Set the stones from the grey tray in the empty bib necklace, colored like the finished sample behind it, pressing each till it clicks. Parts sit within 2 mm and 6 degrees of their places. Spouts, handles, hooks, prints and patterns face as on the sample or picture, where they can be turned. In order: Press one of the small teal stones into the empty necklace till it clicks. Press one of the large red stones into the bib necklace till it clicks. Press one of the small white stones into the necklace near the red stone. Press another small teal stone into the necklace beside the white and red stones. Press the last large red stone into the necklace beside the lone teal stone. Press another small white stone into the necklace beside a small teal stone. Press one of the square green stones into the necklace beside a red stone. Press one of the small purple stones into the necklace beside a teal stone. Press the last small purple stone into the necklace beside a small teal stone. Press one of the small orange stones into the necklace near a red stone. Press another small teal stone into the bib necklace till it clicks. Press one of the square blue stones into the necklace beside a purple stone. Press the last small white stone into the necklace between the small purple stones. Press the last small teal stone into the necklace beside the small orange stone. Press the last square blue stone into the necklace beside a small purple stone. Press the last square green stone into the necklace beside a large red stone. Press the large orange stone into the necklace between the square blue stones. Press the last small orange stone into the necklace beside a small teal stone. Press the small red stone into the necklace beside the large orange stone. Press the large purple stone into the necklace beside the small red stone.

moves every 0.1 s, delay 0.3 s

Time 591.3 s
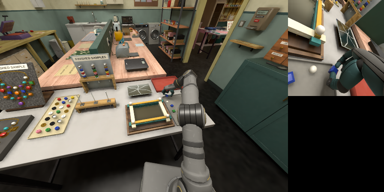C543 R545617385500600500410500543006t515525590i515551591m506536556e545569299 E508542

R493456489500504500500m500501499
R494465491500504500500
R496474492500503500500
R498485493
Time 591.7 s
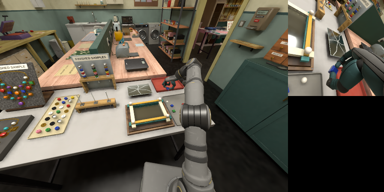C542 R543598382500600500412500548006t515525590i515551591m506536553e546566295 E508542

hold
hold
hold
hold
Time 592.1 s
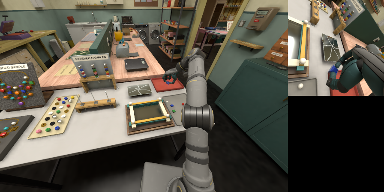C542 R542589381500600500414500551007t515525590i515551591m506537553e546565295 E508542

hold
hold
R500502497
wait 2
R499502496
hold
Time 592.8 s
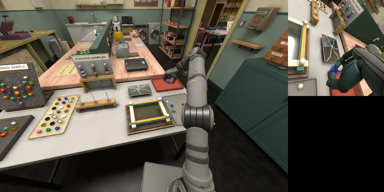C542 R542589381500600500414500551007t515525590i515551591m506537553e546566295 E508542

hold
B500504503
B501510509
B503518516
B504526522
B504534528
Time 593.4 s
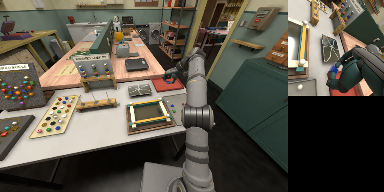C542 R542589381500600500414500551007t515525590i515551591m506537553e546566296 E508542

B504540534
B504546540
Rt500509496i502492497m500501500 B505551545
B506557549
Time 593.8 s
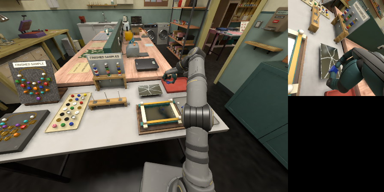C542 R542589381500600500414500551007t515525590i515551591m506537553e546566295 E508542

B506561552
B506565555
B506568558
B506570561
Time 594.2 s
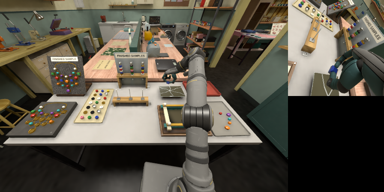C543 R542589381500600500414500551007t514525590i516551592m506538553e546566295 E508542

B505571562
B505572562
B506572561
B506571560
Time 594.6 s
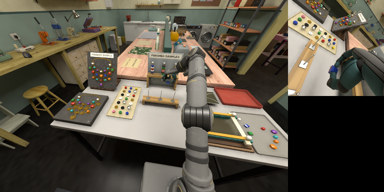C543 R542589381500600500414500551007t514525590i516551592m506538553e546566295 E508542

B506568559
R500502495 B506565557
B506562554
B505558549
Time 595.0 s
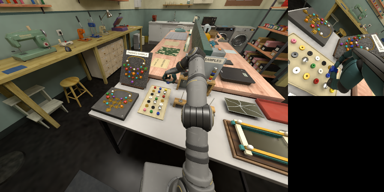C543 R542589381500600500414500551007t514525590i516551592m506538553e551566294 E508542

B505553545
B505547541
B504541536
B504534529
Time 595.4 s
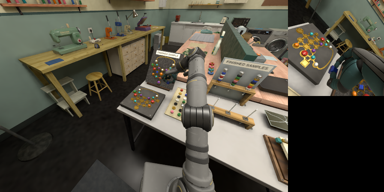C543 R542589381500600500414500551007t514525590i516551592m506538553e550565294 E508542

B503527523
B502520517
B502513511
hold
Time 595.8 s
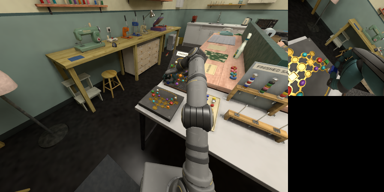C543 R542589381500600500414500551007t514525590i516551592m506538553e547565295 E508542

hold
hold
Rt502508496
hold
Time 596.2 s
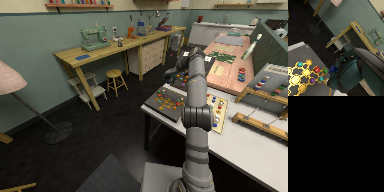C542 R542589381500600500414500551007t514525590i516551592m506538553e546566295 E508542

hold
hold
R497510495501501500500
R495520494501503500500
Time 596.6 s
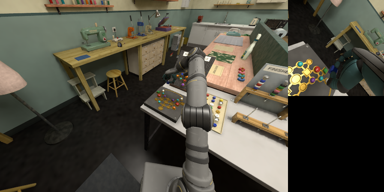C542 R542589381500600500414500551007t515525590i516551592m506538553e546566295 E508542

R491531493500504500500
R489537492500504500500
R488542491500504500500
R489543490501505500500
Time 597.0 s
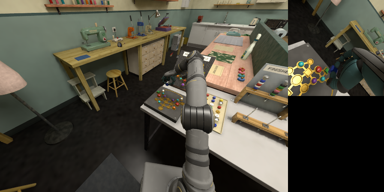C542 R540595380500600500415500553007t515525590i516551592m506538553e543562291 E508542

R491539492500505500500
R494531494500504500500
R497521497500503500500
R499513497500503500500
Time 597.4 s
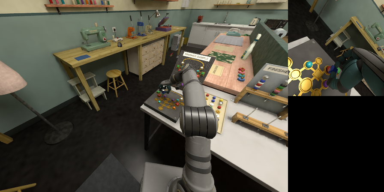C542 R536611378500600501419499558007t515525590i516551592m506538553e540558286 E508542

hold
R500502498
hold
hold
